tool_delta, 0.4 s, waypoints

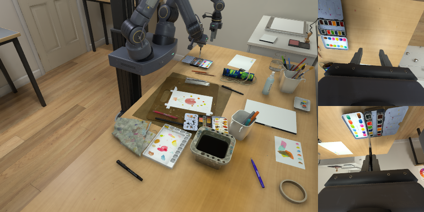R 281 549 1316, 38 70 60, -85 1 52, 7. L 396 566 1476, 0 100 0, 49 0 87, 50. Base. Camera 1438, 0 63 78, 100 -1 0

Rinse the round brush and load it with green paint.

R508507530499500499493 L500499500500500500500 B500500500
